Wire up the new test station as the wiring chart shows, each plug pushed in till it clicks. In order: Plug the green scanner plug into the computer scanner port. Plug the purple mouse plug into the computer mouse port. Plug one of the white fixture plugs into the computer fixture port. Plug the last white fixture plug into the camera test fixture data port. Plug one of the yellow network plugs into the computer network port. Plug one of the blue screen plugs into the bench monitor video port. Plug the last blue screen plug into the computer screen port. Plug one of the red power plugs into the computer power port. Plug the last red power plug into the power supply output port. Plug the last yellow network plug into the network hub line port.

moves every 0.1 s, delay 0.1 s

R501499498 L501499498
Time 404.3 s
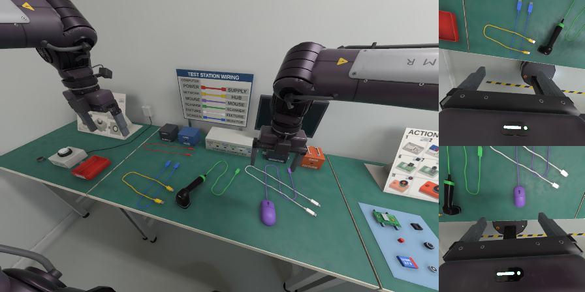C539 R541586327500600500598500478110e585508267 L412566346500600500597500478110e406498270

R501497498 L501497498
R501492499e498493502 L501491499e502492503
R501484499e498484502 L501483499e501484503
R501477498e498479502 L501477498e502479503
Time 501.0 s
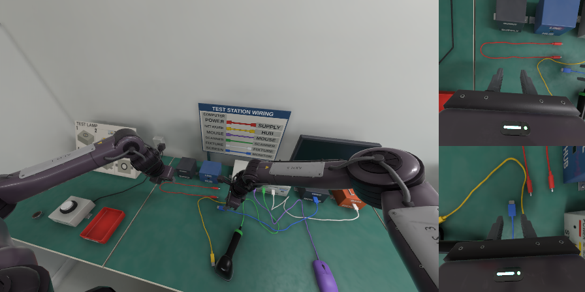C539 R507664339467594509525500597036e575555290 L443635352508594533597500477036e382565281

hold
R500499499
hold
R499499499
hold
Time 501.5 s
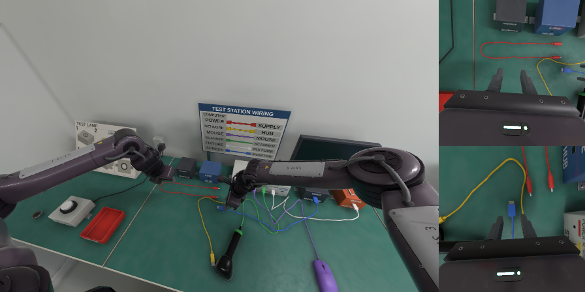C539 R507664339467594509525500597036e575555290 L443635352508594533597500477036e382565281

hold
hold
R499505499500501500497
R497512499
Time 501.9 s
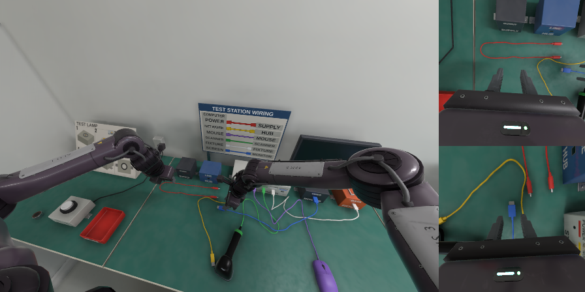C539 R506665339467594509526500597036e574555290 L443635352508594533597500477036e382565281

R495520499500501500500
R493524500500502500500e489526501
R494521500e490524500
R496514500
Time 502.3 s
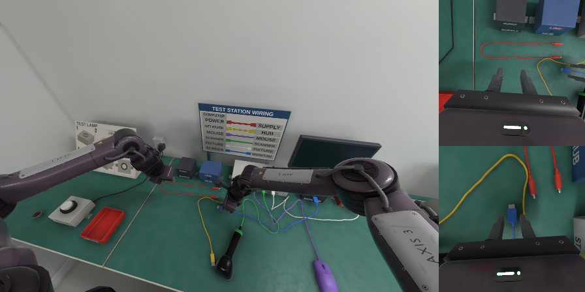C539 R503675340467594509528500596033e571564290 L443635352508594533597500477036e382565281

R499506499
R500501498500500500500
hold
R501499499500500500467
hold
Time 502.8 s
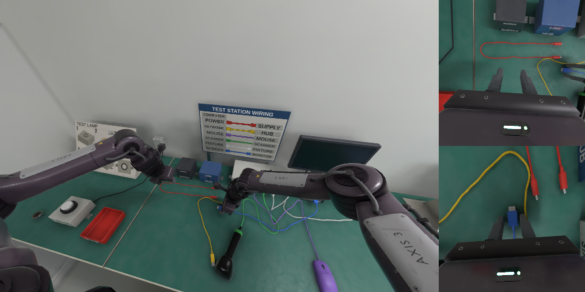C539 R503677340467594509528500596033e570566291 L443636352508594533597500477036e382565281

hold
hold
hold
hold
hold
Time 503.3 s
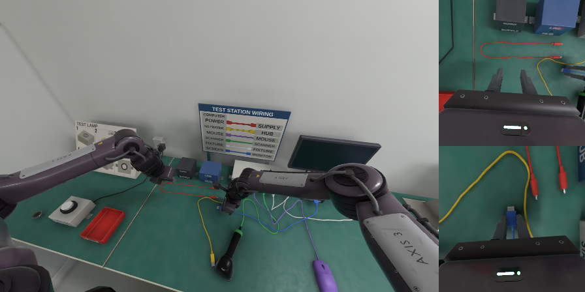C539 R503677340467594509528500596019e570566291 L443636352508594533597500477036e382565281

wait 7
R504487499
R507474499500501500500
R511462500500507500500
R516456499500515500500
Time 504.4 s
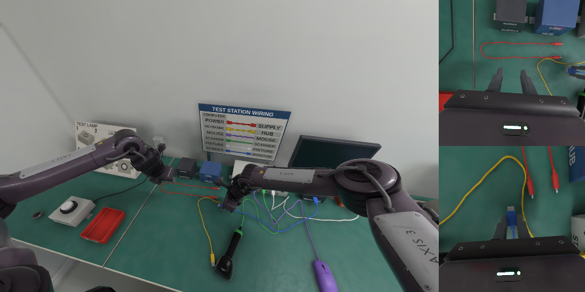C539 R505667340468594511532500595019e575560290 L443636352508594533597500477036e382565281

R526460500500521500500e530477491
R537471500500524500500e532484487
R545485501500525500500e532493485
R549495501499525500500e531500484
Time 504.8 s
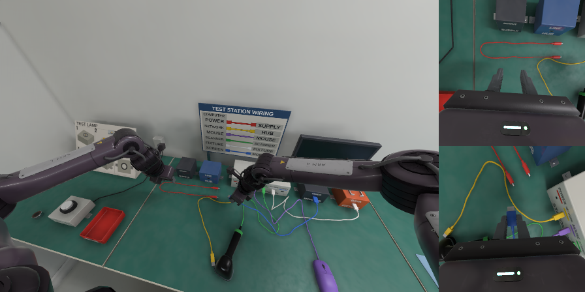C539 R520653341474594522563499578019e590552284 L443635352508594533597500477036e382565282

R550501501500525501500e527501484
R551503500500526500500
R550503500500526500500
R550502500500526500500
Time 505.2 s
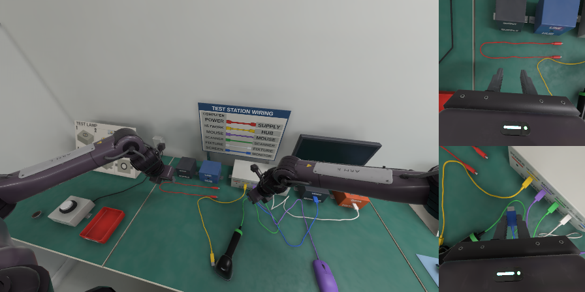C539 R542654341483594530588500548019e602552276 L443635352508594533597500477036e381565281

R551504499500525500500e518503485
R551503500500525500500
R550504501500525499500
R549508502500526499500
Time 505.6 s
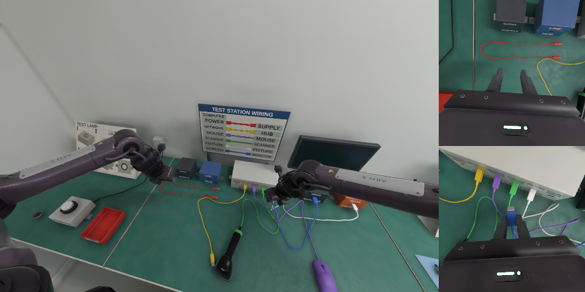C539 R564657342496594534599500511019e610555269 L443636352508594533597500477036e381565282

R544515508500526500500e502510499
R536523512500523500500e493515507
R521523513501514499500e489514511
R508518509
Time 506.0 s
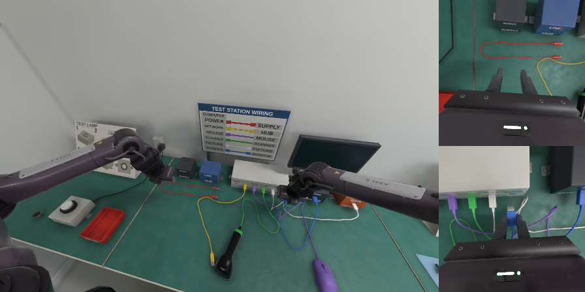C539 R579665347507594533598500479019e608560270 L443635352508594533597500477036e381565281

R501509504500501500500
R500502500
hold
hold
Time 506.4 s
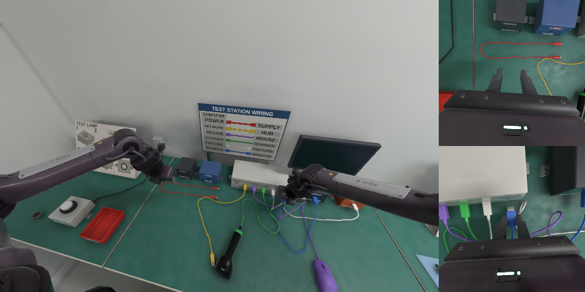C539 R579668348508594533597500478019e607561271 L443635352508594534597500477036e381565281

R501500503501499500500
R501500507
R501499508501500500500
R502499508
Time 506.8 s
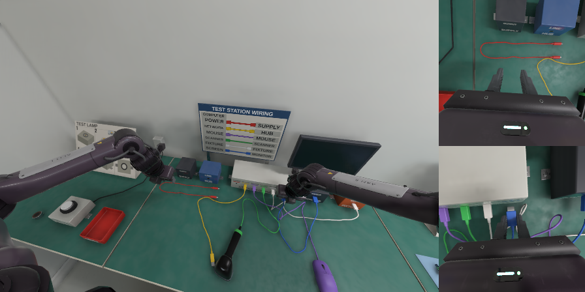C539 R580668351508594534598500478019e606562272 L443635352508594533597500477036e381565281

R502499507
R502499507
R502498510
R503498513
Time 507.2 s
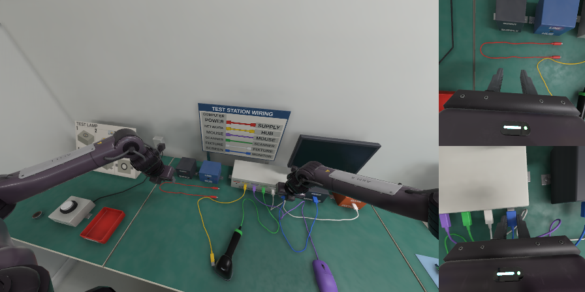C539 R580668354507594533598500478019e604563274 L443635353508594534597500477036e381565282

R503498512
hold
hold
hold
R501498502
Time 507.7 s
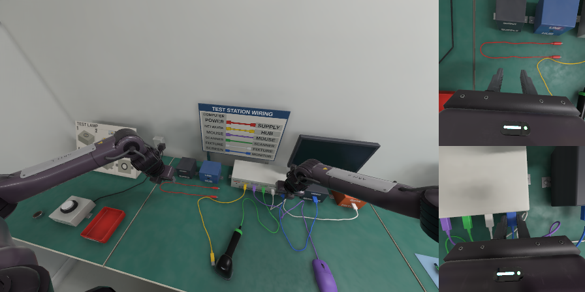C539 R581668355508594532598500478019e603563276 L443635353508594534597500477036e382565283

R500498497
hold
R500498497
hold
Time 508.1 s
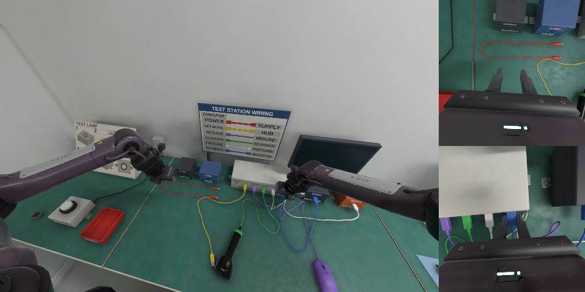C539 R580668354508594534598500478019e605563273 L443635352508594533597500477036e381565281

hold
R499498497500500500517
hold
hold
R500498497
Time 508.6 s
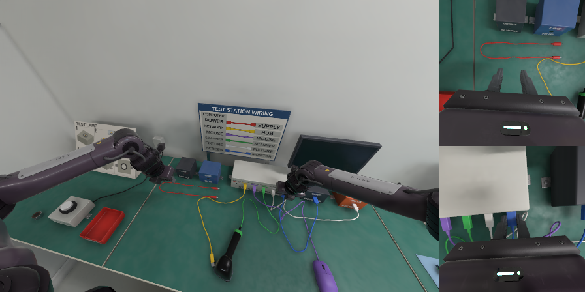C539 R580668354508594534598500478019e604563273 L443635352508594533597500477036e381565281

hold
hold
hold
hold
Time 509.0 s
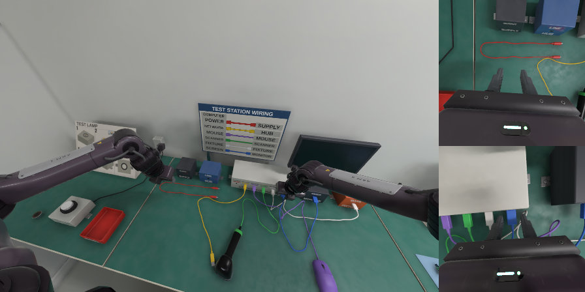C539 R580668354508594534598500478036e605563273 L443635352508594534597500477036e381565282

hold
R498492490 L504501496500506500484
R496484479e511487491 L507502493499513500500
R495475471 L510504490499519501500
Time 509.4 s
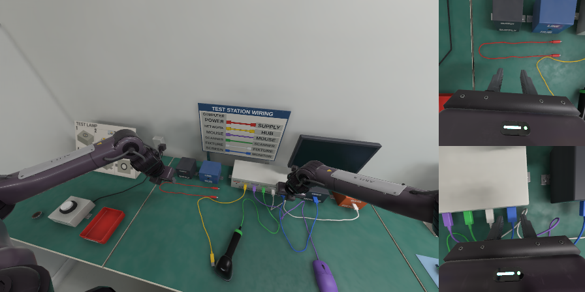C539 R579665349508594534598500478036e608560270 L444636351511594532595500468036e381565280

R494469466 L513505489499523501500
R494465465 L515506489498525501500
R494464466 L515507489498526501500
R493463468e513483480 L514507489499526501500
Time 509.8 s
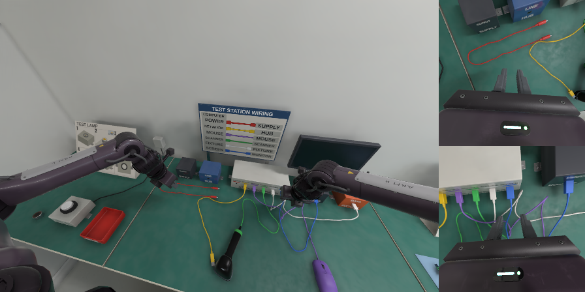C539 R576650335508594534598500478036e616553261 L450639347520595524577500436020e381566282

R494463469e510481482 L514507489499526501500
R495468473e507486486 L514506489499526501500
R496476479 L514506489499525501500
R498486488 L514506489499525502500
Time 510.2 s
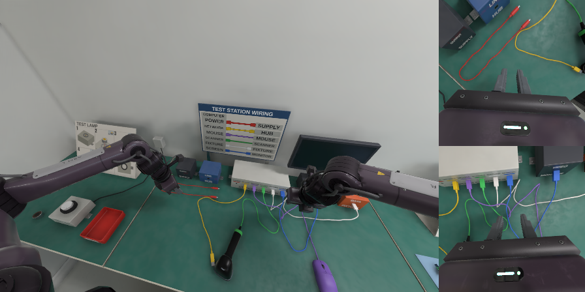C539 R574637324508594535598500478036e620547253 L456642343526596513546500411020e384568285

L515507488499526502500
L515507489500526502500
L514506489500525502500
L514506489500525502500
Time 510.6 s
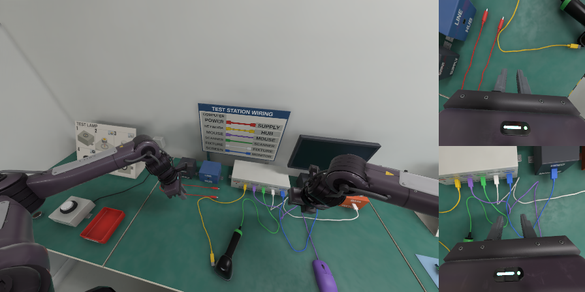C539 R574636323508594534598500478036e620546252 L462646338526597502509500400020e388570290

L514506488500526502500e514499516
L514506488500526502500e515492518
L514506489501525502500e515488518
L514507489501525501500e517490518
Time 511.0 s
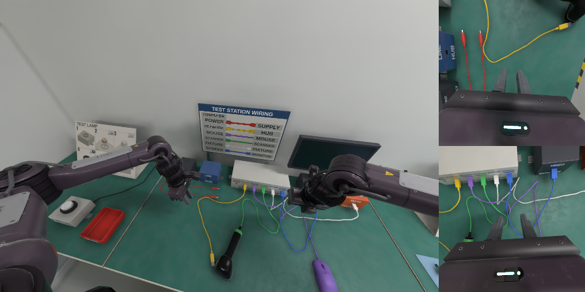C539 R574636323508594534598500478036e620546253 L468649333522597493469500405020e394568297

L514507489501526501500e518488518
L513508489501526502500e519490517
L512509490501525502500e521497516
L511511490501525502500e520499514
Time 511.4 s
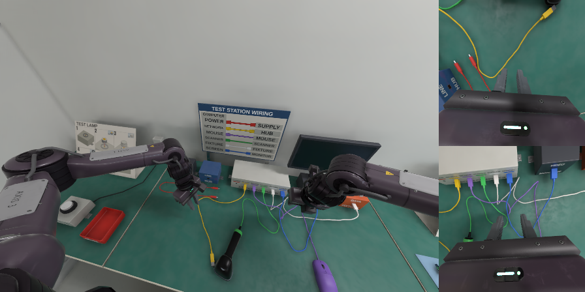C539 R574636323508594534598500478036e620546253 L474653329515598487435500424020e402564304

L510513490501525501500e522495515
L509513491501525501500e521496513
L507514493502524501500e520501511
L505518493501516500500e513506506
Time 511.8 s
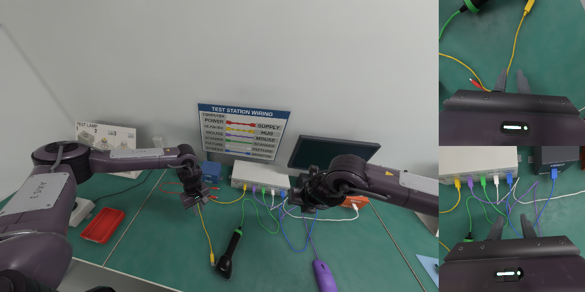C539 R573636323508594534598500478036e620546252 L478659326508598484411500454020e410563309

L503518495501506500500
L501511496
L499503498
L499500499
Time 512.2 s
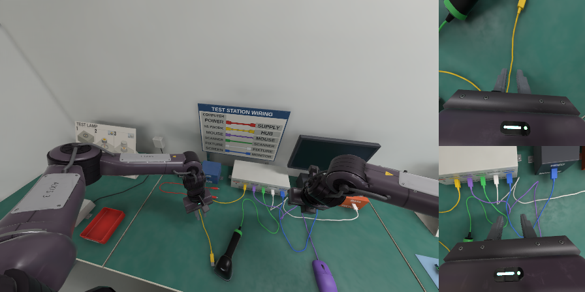C539 R573636323508594534598500478036e620546252 L479664324507599485409500459020e412566310

hold
hold
R500499499
hold
R499499499
hold
R499499499
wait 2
L501506497
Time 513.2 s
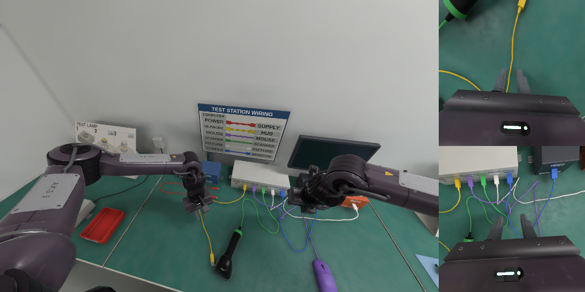C539 R573636323508594534598500478036e620546253 L479665325507599485409500459020e412566310

L502513496499500500500
L502521495
L502524496500501499500
L501521497
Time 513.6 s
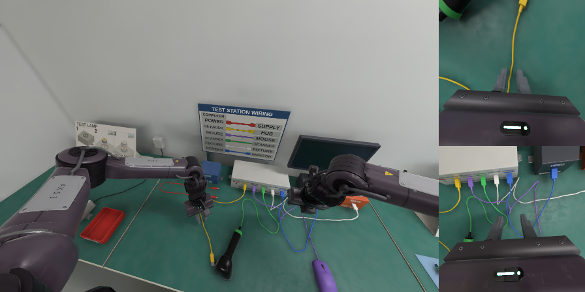C539 R573636323508594534598500478036e620546253 L480673323507598483409500459020e414570310

L500514498
L500507499
hold
hold
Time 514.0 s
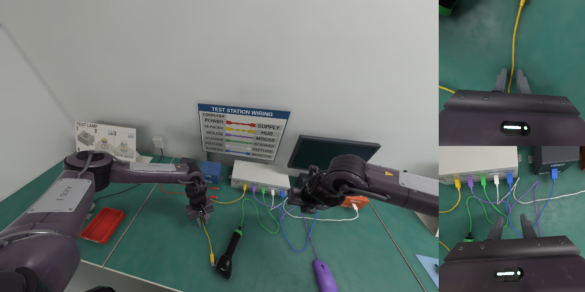C539 R573636323508594534598500478036e620546253 L480677323507598484409500459020e415572310

L499499499500500500480
hold
hold
hold
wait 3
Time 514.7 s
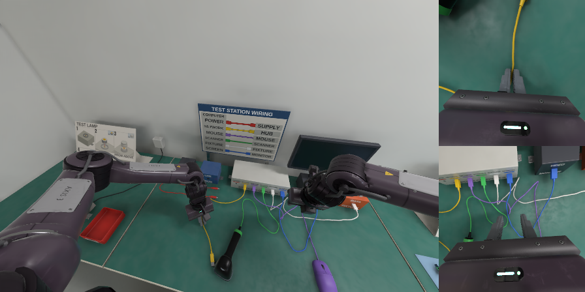C539 R573636323508594534598500478036e620546253 L480677323507598484409500459003e415572310

hold
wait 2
L493494498
L485488498
L475486497
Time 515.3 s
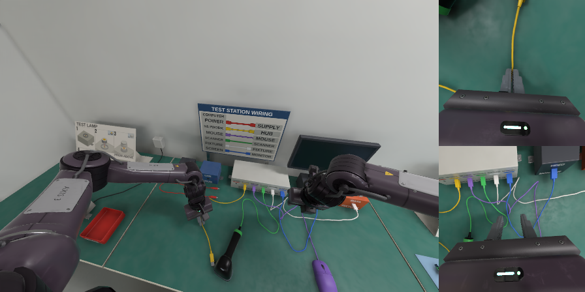C539 R573636323508594534598500478036e620546252 L477675323507598484409500459003e411570309

L467488496
L463492496
L462497496e477491486
L462503497
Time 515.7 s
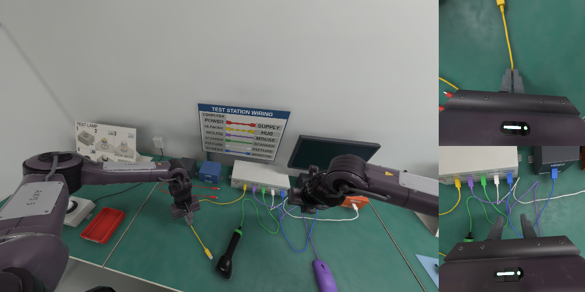C539 R573635323508594534598500478036e620546253 L462671321507598484409500459003e400566302

L466508497
L477512497
L489513498500499500521
L496508499
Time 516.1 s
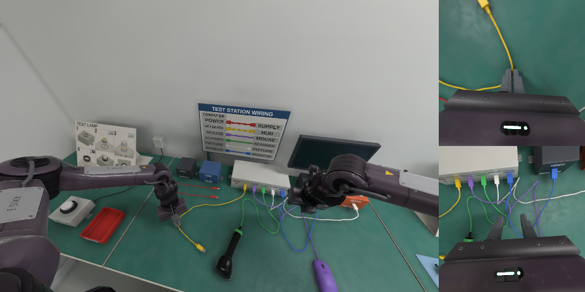C539 R574635323508594534598500478036e621546253 L452676321508598483409500459003e395566298

hold
hold
hold
hold
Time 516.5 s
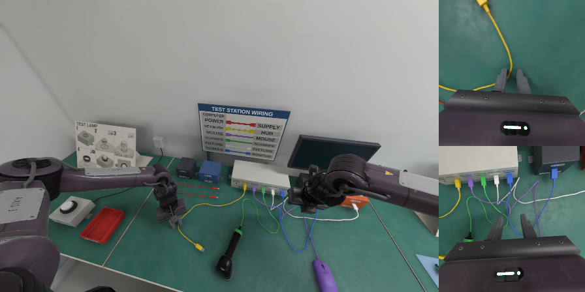C539 R573635323508594534598500478036e620546253 L451677321508598483409500459024e394567298

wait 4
L501500499
hold
hold
L500499499
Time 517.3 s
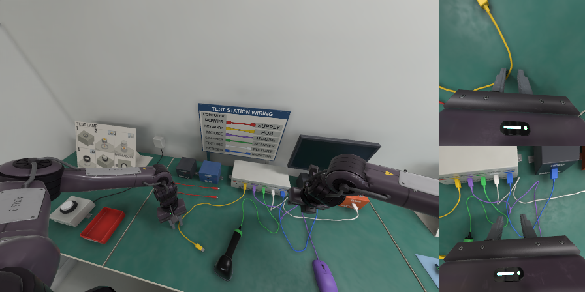C539 R573635323508594534598500478036e620546253 L451677321508598484409500459024e395567298

hold
L500497499500501500504
L502488501
L504477503500499500500
L506466505499494500500
L508459508498488500500
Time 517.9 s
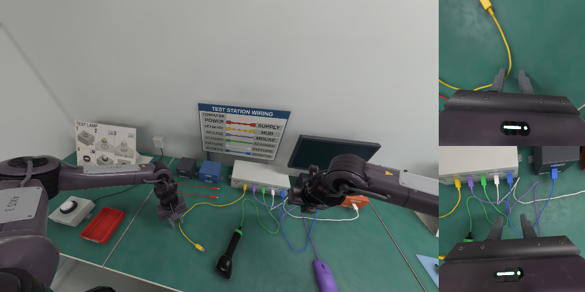C539 R573635323508594534598500478036e620546253 L453670322508598483409500458028e393564297

L514461515498482499500
L521468522497479498500
L526480528496478497500e518496517
L529491532497477497500
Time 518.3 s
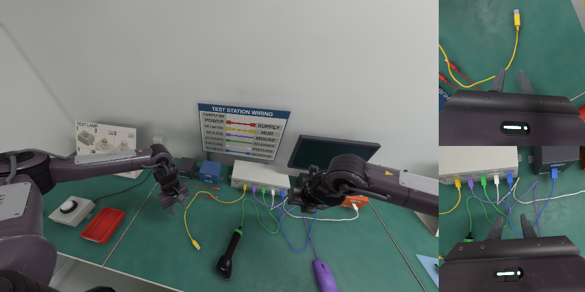C539 R574635323508594534598500478036e620546253 L460654330515597483425500434028e396560300

L531498534497477497500
L531501534498477497500
L531503533498477497500
L530504533499477496500
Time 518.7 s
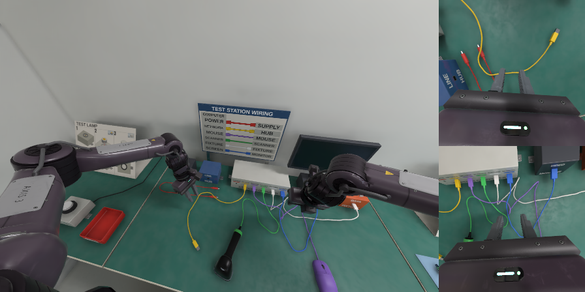C539 R573635323508594534598500478036e620546252 L473654345525596486452499412028e406564307

L530512529499477496500
L528519523500479497500
L520522512500487498500
L511519503501495499500
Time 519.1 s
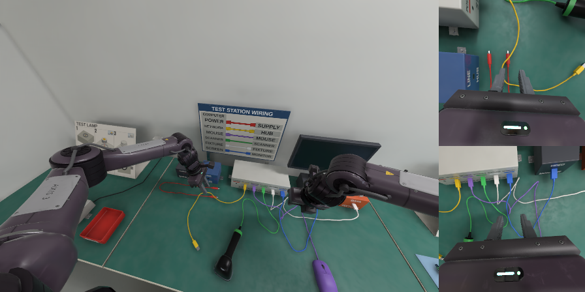C539 R573635323508594534598500478036e620546252 L486660357533594493482499402028e415570310

L504511499
hold
hold
hold
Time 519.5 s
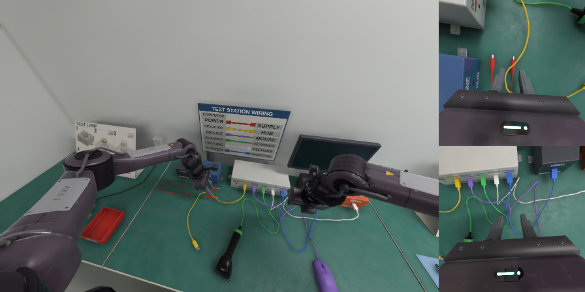C539 R573635323508594534598500478036e620546252 L488664357534594494484500401028e416572310

hold
hold
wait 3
L494503503500502500486
L489508507500504500500
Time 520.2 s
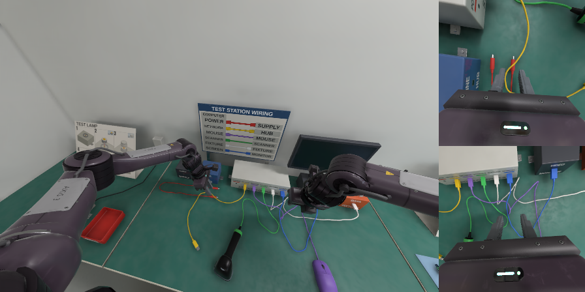C539 R573635323508594534598500478036e620546252 L487665358534594494483500401028e416572311

L487516509500506500500
L487522509500507500500
L491521506
L497515501
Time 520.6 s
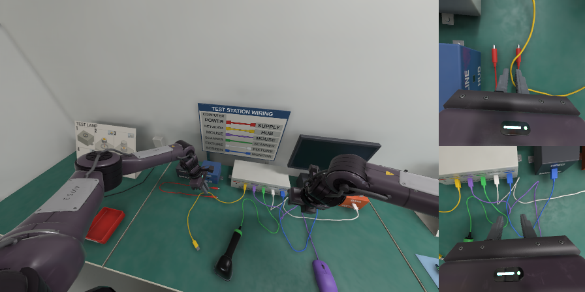C539 R573635323508594534598500478036e620546252 L482673362533594491475499403014e422575311

L500508498
hold
hold
L499499499500500500486
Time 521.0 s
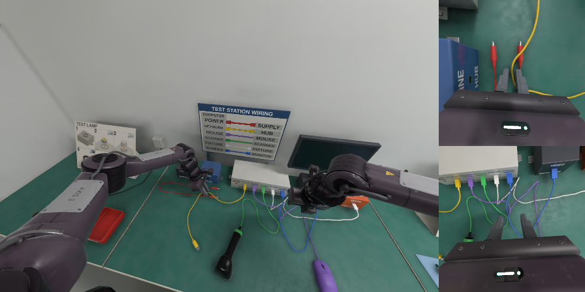C539 R573635323508594534598500478036e620546252 L482676362533594491475500403014e422576312

hold
hold
hold
hold
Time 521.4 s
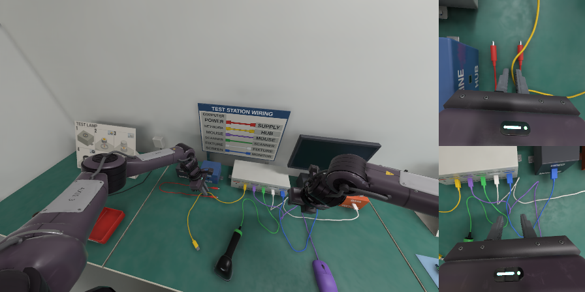C539 R573635323508594534598500478036e620546252 L482676362533594491475499403003e422576312

hold
hold
hold
L499494494e497495499
L499489488501498500500e486493496
